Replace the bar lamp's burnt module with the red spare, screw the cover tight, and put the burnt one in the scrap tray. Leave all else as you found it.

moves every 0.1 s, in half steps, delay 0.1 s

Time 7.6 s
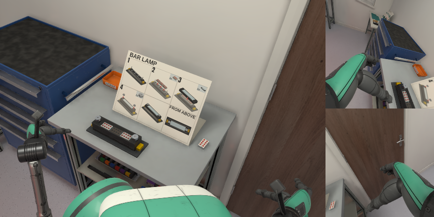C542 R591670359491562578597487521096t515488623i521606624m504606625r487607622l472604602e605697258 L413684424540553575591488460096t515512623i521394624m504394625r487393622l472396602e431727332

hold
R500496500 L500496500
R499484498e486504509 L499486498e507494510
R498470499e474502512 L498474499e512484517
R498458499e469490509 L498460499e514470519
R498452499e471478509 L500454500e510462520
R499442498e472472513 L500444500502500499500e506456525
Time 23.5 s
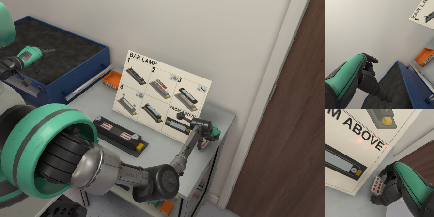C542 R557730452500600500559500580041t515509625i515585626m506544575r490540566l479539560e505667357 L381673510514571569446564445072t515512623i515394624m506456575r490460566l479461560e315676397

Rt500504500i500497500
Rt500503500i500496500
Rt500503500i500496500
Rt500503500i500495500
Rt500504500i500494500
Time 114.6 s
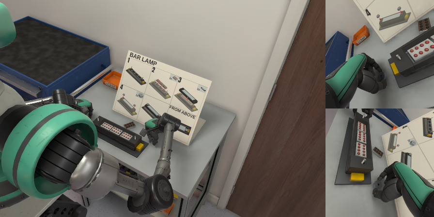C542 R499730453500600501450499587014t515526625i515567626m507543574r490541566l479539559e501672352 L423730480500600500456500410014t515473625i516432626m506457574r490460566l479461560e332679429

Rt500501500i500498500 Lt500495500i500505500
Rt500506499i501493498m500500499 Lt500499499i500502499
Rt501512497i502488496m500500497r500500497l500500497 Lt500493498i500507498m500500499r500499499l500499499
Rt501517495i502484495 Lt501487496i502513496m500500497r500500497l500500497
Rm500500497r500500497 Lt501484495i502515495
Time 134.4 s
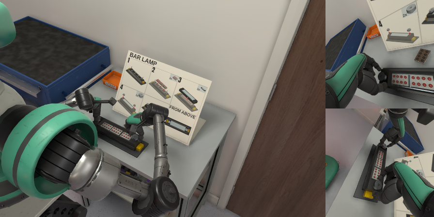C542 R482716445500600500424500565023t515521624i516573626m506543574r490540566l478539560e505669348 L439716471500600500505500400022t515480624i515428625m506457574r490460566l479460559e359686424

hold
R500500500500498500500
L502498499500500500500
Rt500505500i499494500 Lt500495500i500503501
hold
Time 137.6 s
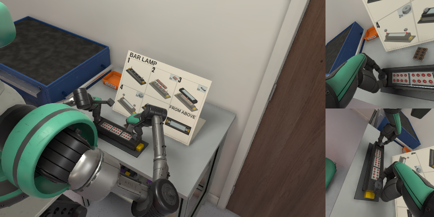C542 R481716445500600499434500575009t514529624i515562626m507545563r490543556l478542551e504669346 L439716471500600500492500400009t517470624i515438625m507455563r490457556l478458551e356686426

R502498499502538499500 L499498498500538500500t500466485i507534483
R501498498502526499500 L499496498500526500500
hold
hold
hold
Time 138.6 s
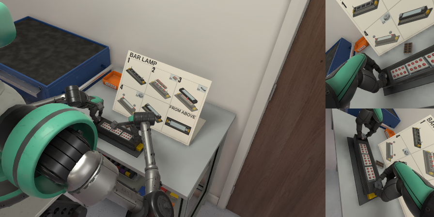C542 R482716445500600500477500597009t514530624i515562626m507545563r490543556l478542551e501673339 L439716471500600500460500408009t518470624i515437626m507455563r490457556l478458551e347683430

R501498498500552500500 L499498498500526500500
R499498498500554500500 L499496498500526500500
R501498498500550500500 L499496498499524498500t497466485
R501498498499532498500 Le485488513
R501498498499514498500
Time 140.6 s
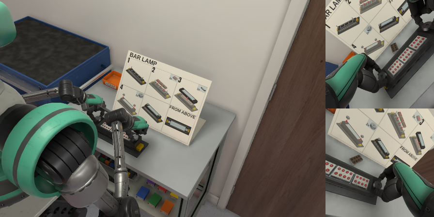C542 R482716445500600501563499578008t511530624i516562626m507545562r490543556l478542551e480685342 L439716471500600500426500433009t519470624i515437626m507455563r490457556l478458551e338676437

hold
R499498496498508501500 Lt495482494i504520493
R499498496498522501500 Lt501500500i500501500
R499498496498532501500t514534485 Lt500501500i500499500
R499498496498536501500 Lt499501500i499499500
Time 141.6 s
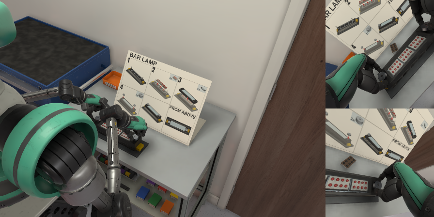C542 R482716445500600500580500560009t511530624i516562626m507545562r490543556l478542551e474687347 L439716471500600500425500434019t518477625i515430626m507456565r490458558l479459552e337676438

R499498498500500500500 Lm500500506
Lm500500506r500500504l500500503
Rt516534484 Lt499499500m499499503r500500502l501500502
Lm499500502r500500502
R500500500500500500500 Lr500500502
Lm500500501l500500501
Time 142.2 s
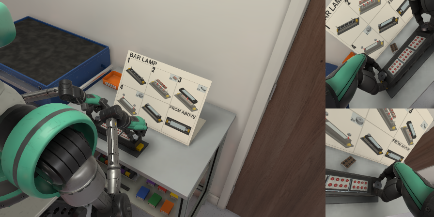C542 R482716445500600501580500560009t512529624i516562626m507545562r490543556l478542551e474687347 L439716471500600500425500434020t515478625i515428626m506457573r490460565l479461559e337676438

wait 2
Rt516534485i506469485
Rt509517495i502484495
R499498498t500499500i501500500
Ri500501500
Rt500499500i499501500
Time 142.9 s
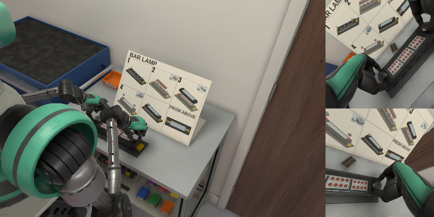C542 R482716445500600501579499561011t512528624i516562626m507545562r490543556l478542551e474687346 L439716470500600500425500434020t515477625i515428626m506457574r490459566l479461559e337676438

Rt500498500i499501500
Rt501497500i500502500
Rt502493500i500508499m500500502r500499502l500499501
Rt502496500i499508499m500499506r500498506l501498506
Rt502498500i500505499m499501507r500498504l500499504
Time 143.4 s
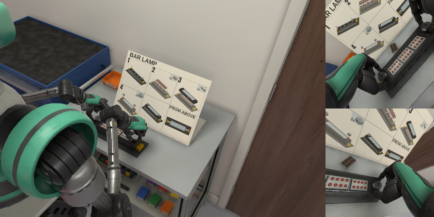C542 R482716445500600501580500560020t513522624i516569626m507545564r490542557l478541551e474687346 L439716470500600500425500434020t515477625i515428626m506457574r490459566l479461559e337676438

Ri500501500m499500506r500497504l500499503
R498492501498502501500t501501500i500499500m500500505r500498504l501498503 L500486500
R498480499i500501500m500499504r500500505l501499504 L502466499i500501500
R499470498500500500500t501507499i500494499r500501503 L506458500502506499500i500500499
R501466498501498498500t501500500i500499500m500500502 L510466499507516502500i500501500
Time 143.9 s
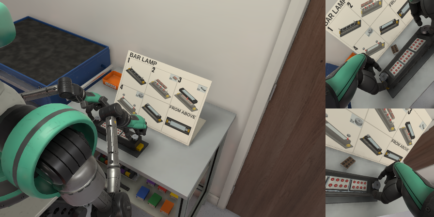C542 R482714445500600500580500560021t515522624i515572625m506544573r490540565l479539558e474687347 L439712470500600500425500434020t515477625i515429626m506457574r490459566l479461559e338676438

R504470499505494494500r500500501l500500501 L514478498511526503500t500501500i500499500
R504476499510488491500t500496501m500500501 L518482497513532502500i499500500
R503484497514486490500t500497500i500503500 L520486498513536502500i500499500
R505486496515484487500i500501500 L522486497516538504500i500501500
R507484496517482486500t500497500i500503500 L522490497516538504500t500501500i500499500
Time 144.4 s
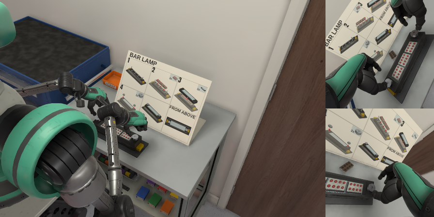C542 R483708445506600508575491565022t515521624i516573625m506544574r490540566l479539560e476687345 L443707470499599511411504455021t515478625i515428626m506457574r490459566l479461559e339673443

R507484496517482486500t500499500i500501500 L522490497513536502500t500499500i500501500
R506486498517482486500t500497500i500503500 L521494500511536503500t500501500i500499500
R506486498517484486500t500499500i500501500 L519496500511538503500t500499500i500501500
R508484498517484486500t500497500i500502500 L519500500509538501500t500502500i500499500
R507486496515482487500t500499500 L519500500507538502500t500499500i500501500
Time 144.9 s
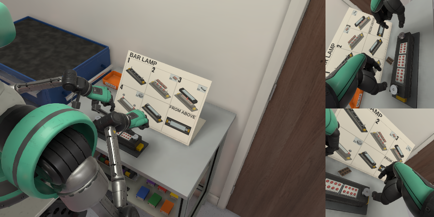C542 R485704445515596523562472573026t515519624i516575625m506544574r490540566l479539560e481685335 L449705470502597522401505487021t515478625i515428626m506457574r490459566l479461559e341669448

R507488496515482487500t500497500i500503500 L519504500507538502500t500502500i500498500
R507490496513482488500t500499500i500501500 L519506500507538502500t500499500i500501500
R506490498511484488500t500496500i500504500 L519508500507538502500t500502500i500498500
R506494498507484489500t500499500i499501500 L520506502507538502500t500499500i500501500
R506494498507484489500t500496500i499504500e527478479 L521508502507540502500t500502500i500498500
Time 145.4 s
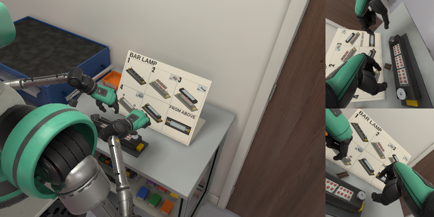C542 R487701444521591536547458578031t515515624i515579625m506544574r490540566l479539560e487680326 L454707471508596527402502521022t515479625i515427626m506457574r490459566l479461559e344666452

R506494498507484489500t500499500i499500500 L524510503505540503500t500499500i500501500
R505494496507482489500t500495500i500504500 L526516503501540504500t500502500i500498500
R507494496507482489500t500500501i501500500 L528518504499538502500t500499500i500501500
R508492493509482489500t500495500i500505500 L531520505498538501500t500502500i500498500
R510492493510480486500t501500500i500501500 L531520507498540501500t500499500i499501500
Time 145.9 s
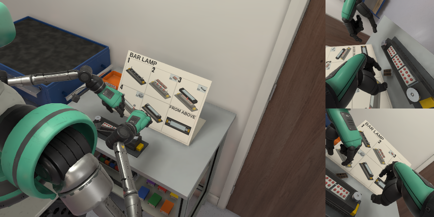C542 R488699444524586545531449581036t515512625i515582625m506544574r490540566l479539560e493675321 L461710472514596525415499552023t515480625i516427626m506457574r490459566l479461559e352663456

R512492492510478486500t500495500i500505500 L531522505499540502500t500502500i499498500
R514494491509478487500t500499500i501500500 L531522505499540502500
R515492493509482489500t500495500i500504500 L531520505498538501500
R513494494507484489500t500499500i500501500 L529518506498536501500t500499500i500501500
R509494495506488492500t500497500i500504500 L524516503498530501500t500501500i500500499
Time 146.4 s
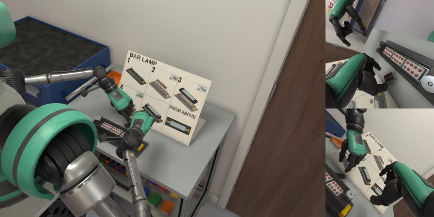C542 R492697442524579556511440579043t515507624i515586625m506544574r490540566l479539560e498668314 L469716473521596517438500578026t515481625i515425626m506457574r490459566l479461559e368662457

R505496496505490494500t500498500 L518512503498524501500
R503498497503494497500i500502500 L511508501500514500500i500499500
hold
L500500500
hold
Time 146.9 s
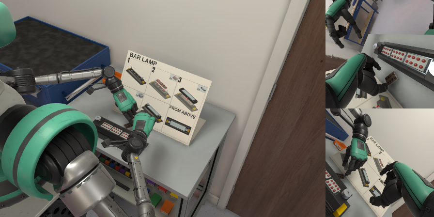C542 R493696442524577560504438578047t515505624i515589625m506544574r490540566l479539560e500665311 L472718473523597513450500586027t515482625i515424626m506457574r490459566l479461559e378660456

hold
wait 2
R498498501
hold
hold
R500498500
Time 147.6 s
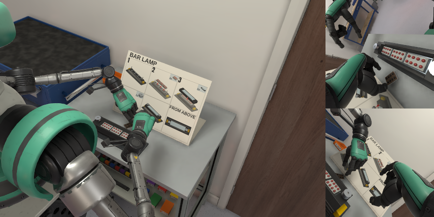C542 R493696442524577560504438578047t515505624i515589625m506544574r490540566l479539560e500665311 L472718473523597513449500586027t515482625i515424626m506457574r490459566l479461559e378660456

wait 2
L500516500
L502532501501502502500
L502538501
L503532503
L501528502
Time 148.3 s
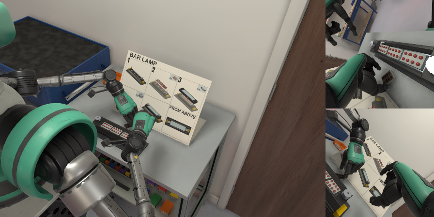C542 R493696442524577560504438578047t515505624i515589625m506544574r490540566l479539560e500665311 L473724473522597513450500587027t515482625i515424626m506457574r490459566l479461559e380661454

L502524501
L502522501
L502522501
hold
hold
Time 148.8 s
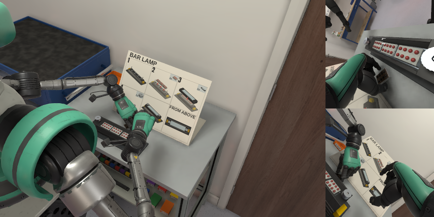C542 R493696442524577560504438578047t515505624i515589625m506544574r490540566l479539560e500665311 L473730474522597513450500587027t515482625i515424626m506457574r490459566l479461559e383661452

hold
L498500501t500494500i500506500
hold
Lt500495500i500506500
Lt500495500i500506500
Lt500496500i500506500
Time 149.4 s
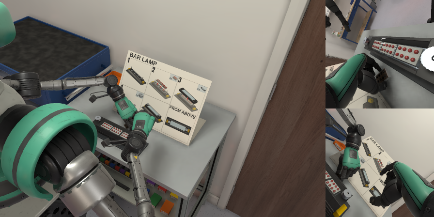C542 R493696442524577560504438578047t515505624i515589625m506544574r490540566l479539560e500665311 L473730474522597513450500587018t515477625i515429626m506457574r490459566l479461559e384662452

Lt500495500i500506500
Lt500496499i500505499
Lt501489497i502512496m500500498r500500498l500500498
Lt502482495i503518494m500500497r500500497
Lt502481494i503518494m500500497r500500497l501500497
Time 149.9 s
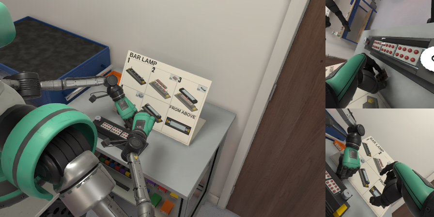C542 R493696442524577560504438578047t515505624i515589625m506544574r490540566l479539560e500665311 L473730474522597513450500587014t515474625i515434625m506457573r490459565l478461558e383662452

Lt502480494i503518494m500500497r500500497
Lm500500497r500500497l501499498
Li502519494m500500497r500500497l501499498
Lm500500497r500500497l500500498
Lm500500497l500500498
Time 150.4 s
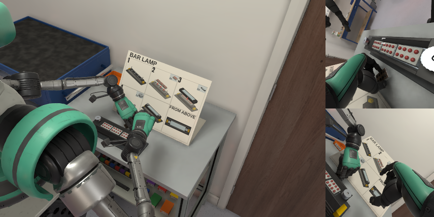C542 R493696442524577560504438578047t515505624i515589625m506544574r490540566l479539560e500665311 L473730474522597513450500587013t515473624i516434625m506457568r490459560l479460555e384662452

Ri500499500 L500496500m500500497r500499497l500500498
R501494502499498498500 L498480499
R501488504501496496500t500501500i500498500 L496462499m500499498l500499498
R504480505500494494500t500508500i500492500m500500499r500500499l500500499 L492450502
R504476507498494494500t500501500i500498500m500499500r499500500l500501500 L489446512502496499500m500499498r499499499
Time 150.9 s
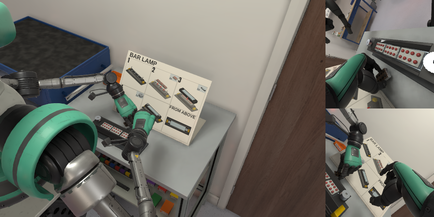C542 R493695443524576560501438578045t515505624i515587625m506544574r490540566l479539560e501664312 L473725474522597513450500587013t515473624i515434625m506456564r490459557l479459552e381661453

R507470508498492492500t500506500i500494500m500500499 L480444529504486501500e458484526
R505466511499490490500t500501500i500501500m500500501 L469446549507476502500
R506464513499488490500t500501500 L460444567511468503500
R506462513499490490500t500501500i500501500r501500500l501499500 L454440575513464502500
R508462512499490490500t500501500i500499500 L453438577513464502500
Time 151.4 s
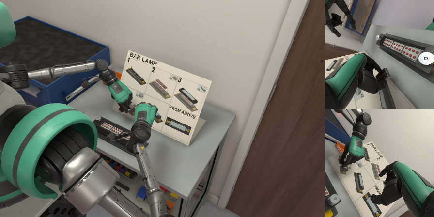C542 R495687445525575561490439579039t515510625i515584625m506543575r489540566l478540560e508658315 L466711485517596523436493576014t515473624i515434625m506455562r490458556l478459551e371658459

R508462512498488488500i500497500 L453440577513464502500
R508460512498488488500t500504500i500496500m500500499 L455440579513464502500
R508460512497488490500t501513499i501487499m500500497r500500498l500501498 L456442581513464502500
R508462512497490490500t500502500i500498500m500500499r499500500l500501500 L458444582513464502500
R508462512499490490500t500509499i500490499m500500499r500500499l500500499 L461446583516464504500
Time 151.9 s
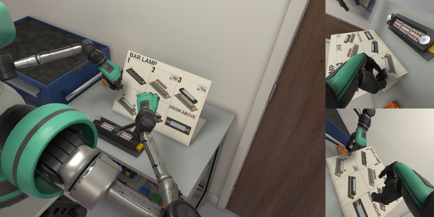C542 R496677448526574562477442578026t516518624i516574625m506543573r490540565l479539559e515649318 L453696506506592538415485551014t515473624i515434625m506455562r490458556l478459551e359652464

R508462512499488490500t499497500i499503500m500500502r500500501l500500501 L461446585516464504500
R508462512499488490500t500499500i500501500 L464448586516464504500
R508460512499488490500m500500501l500500501 L469450589515464502500
R508462512498490488500t500501500 L478452591518466503500
R508462512499490490500t500509499i500491499m500500499r500500499l500500499 L489452593520466502500
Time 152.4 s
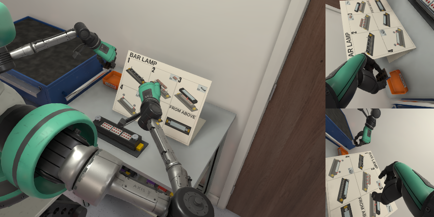C542 R498667452527572564464446576027t515518624i515575625m506543574r490540566l479539560e519641321 L444683528490587549404478520014t515473624i515434625m506455562r490458556l478459551e357645467

R507466510497490490500t500502500i500499500m500501500r499500500l501500500 L500454596520466502500
R507470508498490492500t500507499i500494499m500500499 L505458592520468502500
R506474506498492494500t500499500i500501500m500500501r500500501 L505462584518472503500
R504480505501494496500t500498501i500501501 L503470566515478502500
R503484503501496496500 L504478547511484501500
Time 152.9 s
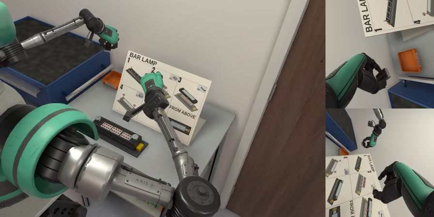C542 R500660454527571565454450574019t515524624i515571625m506543574r490540566l479539560e522635324 L443672551474579556404475489014t515473624i515434625m506455562r490458556l478459551e369637469

R501492502 L501488525
hold
L500498500502500501500
hold
hold
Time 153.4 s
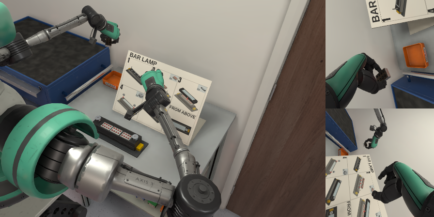C542 R500658455527570566453450573022t515521625i515573626m506543575r490540566l479539560e523633324 L443670556470576557405475483014t515473624i515434625m506455562r490458556l478459551e375633469

hold
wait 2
R500506500e501504502 L500506500e498506501
R500516500e501518502 L500518500e500522500
R500532500e501536502 L500532500e502542499
R500542500498500501500e501548502 L502542499e502556501
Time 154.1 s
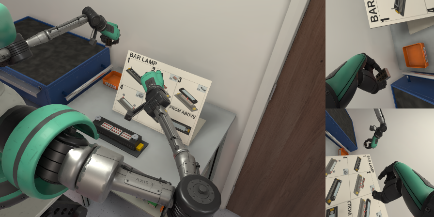C542 R501660455527570566453450573022t515521625i515573626m506543575r490540566l479539560e523635324 L443672556470576558405475483014t515473624i515434625m506455562r490458556l478459551e375635469

R500552500e501556502 L502552499e501564502
R500560500e500562500 L500562500e501568502
R498554501e500556500 L500554500e501562502
R498542501e502546501 L500544500e499554504
R500538500e502544501 L500538500e499552504
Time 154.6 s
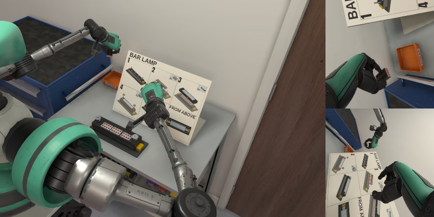C542 R501674455527571565453451573022t515521625i515573626m506543575r490540566l479539560e523648325 L443686556470576558405475483014t515473624i515434625m506455562r490458556l478459551e375651469

R500540500e502544501 L498540501e498552507
R500542500e502546501 L500542500e498554507
R500544500e502546501 L498544501e498556507
R500544500e502544501 L500544500498500501500e500554506
R500542500e504544501 L500542500e498554507
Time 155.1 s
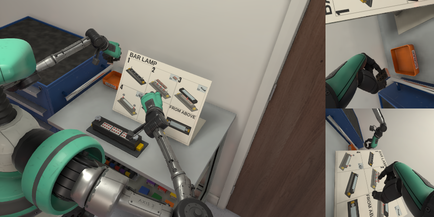C542 R500684455527571565453451573022t515521625i515573626m506543575r490540566l479539560e523660325 L443697556470576558405475483014t515473624i515434625m506455562r490458556l478459551e374664471

R500542500e504546501 L500542500e499556509
R500546500e504548501 L500544500e496560507
R500546500e504546501 L500544500e496560507
R500542500e504546501 L500544500e496560507
R499540498e504546501 L500542500e496560507
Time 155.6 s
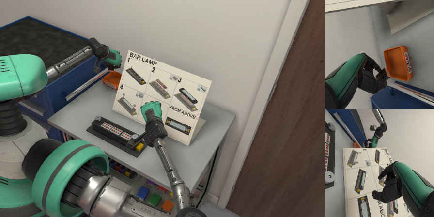C542 R501696455527571565453451573022t515521625i515573626m506543575r490540566l479539560e524671325 L443708556470576557405475484014t515473624i515434625m506455562r490458556l478459551e374679473

R499540498e504544501 L499538498e497560509
R499534498e506540500 L499532498e497560509
R500522500e507532502 L500520500502500499500e499550509
Re502520501 L500506500e499528504
hold
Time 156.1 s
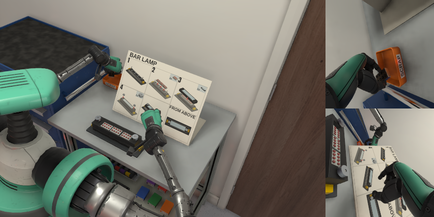C542 R501705455527571565453451573022t515521625i515573626m506543575r490540566l479539560e526682325 L443717556470576557405475484014t515473624i515434625m506455562r490458556l478459551e373694475

L498496499
hold
hold
R500502500
L500504500
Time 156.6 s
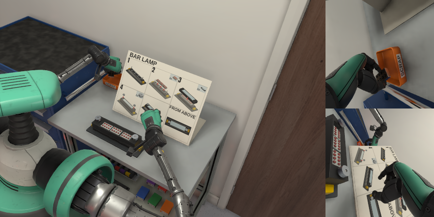C542 R500705455527571565453451573022t515521625i515573626m506543575r490540566l479539560e526682325 L443716556470576558405475483014t515473624i515434625m506455562r490458556l478459551e373694475

L499506498
L499510498
L500514500
L500514500
L500514500
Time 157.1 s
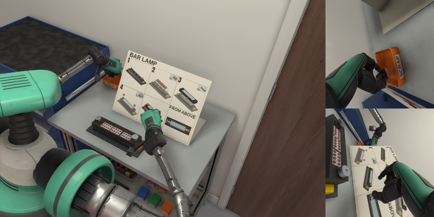C542 R500705455527571565453451573022t515521625i515573626m506543575r490540566l479539560e526682325 L443718556470576558405475483014t515473624i515434625m506455562r490458556l478459551e373695475

L500512500
L500512500
L499512498
L499512498
L500512500
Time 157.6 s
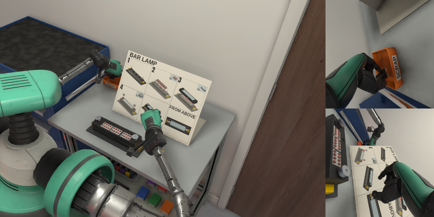C542 R500705455527571565453451573022t515521625i515573626m506543575r490540566l479539560e526682325 L443721556470576558405475483014t515473624i515434625m506455562r490458556l478459551e373696474

L500514500
L500514500
L499512498
L500510500
L500510500
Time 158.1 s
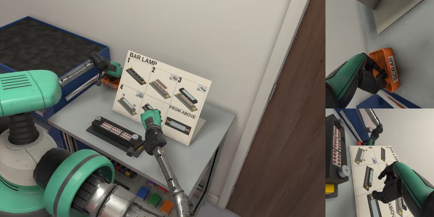C542 R500705455527571565453451573022t515521625i515573626m506543575r490540566l479539560e526682325 L443725556470576558405475483014t515473624i515434625m506455562r490458556l478459551e372697474

L500510500
L499512498
L500510500
L500510500
L500512500
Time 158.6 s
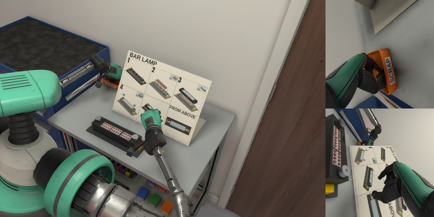C542 R500705455527571565453451573022t515521625i515573626m506543575r490540566l479539560e526682325 L443727556470576558405475483014t515473624i515434625m506455562r490458556l478459551e372698473

L499514498
L500494500
hold
hold
hold
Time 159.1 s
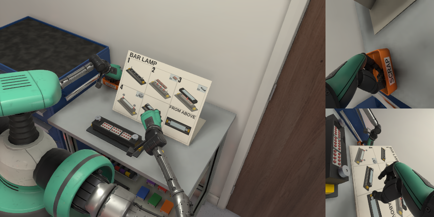C542 R500705455527571565453451573022t515521625i515573626m506543575r490540566l479539560e526682325 L443727556470576558405475483014t515473624i515434625m506455562r490458556l478459551e372698473

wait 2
Lt501489497i502512497
Lt500498500i500502500
Lt500501500i500499500
Lt500501500i500499500
Lt500502500i500498500
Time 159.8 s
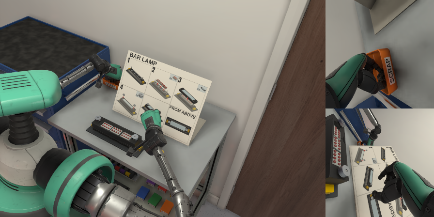C542 R500705455527571565453451573022t515521625i515573626m506543575r490540566l479539560e526682325 L443727556470576558405475483016t515475625i515433626m506455562r490458556l478459551e372698473

Lt500502500i500498500
Lt500506500i500493500m500501503r500501502l500501502
Lt500505500m500501506r501503503l500501503
Lm500500507r500501506l501502504
Lm500500506r500500504l501501505
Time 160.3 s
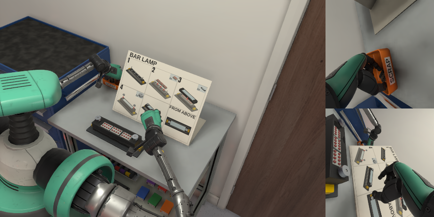C542 R500705455527571565453451573022t515521625i515573626m506543575r490540566l479539560e526682325 L443727556470576558405475483024t515480624i515426626m506456565r490459558l478460553e372698473

Lm500500506r500501503
Lr500500502l500500503
L499494498r500500502
L499480498r500500502l500500502
L500462500r500500502
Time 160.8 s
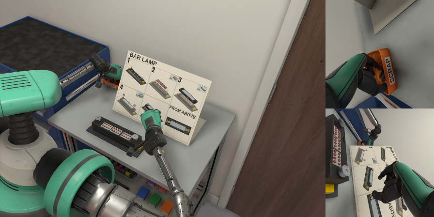C542 R500705455527571565453451573022t515521625i515573626m506543575r490540566l479539560e526682325 L443727556470576558405475483026t515481624i515425626m506456574r490460564l479461559e372698473

L500448500
L499442498t500502500i500499500
L495442491500498500500
L493446483t500503500i500497500
L490456476t500503500i500497500
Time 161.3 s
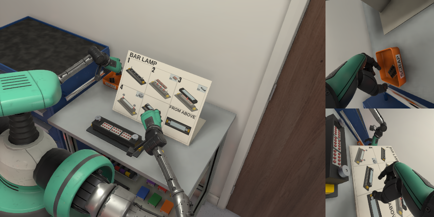C542 R500705455527571565453451573022t515521625i515573626m506543575r490540566l479539560e526682325 L443715555470576558405475483027t515483624i515424626m506456574r490460566l478461560e373694475

L487464472
L487466471t501504500i500496500
L487468472
L489468472t500506500i500495500
L489468472t500503500i500497500
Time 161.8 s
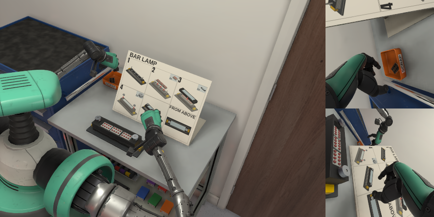C542 R500705455527571565453451573022t515521625i515573626m506543575r490540566l479539560e526682325 L440706549470576558405476483035t515487624i515419626m506456574r490460566l478461560e369694476

L487466472t500506500i500495500
L487468477t500504500
L486472481t500506500i500494500
L488478487
L491480490t500505500i500495500
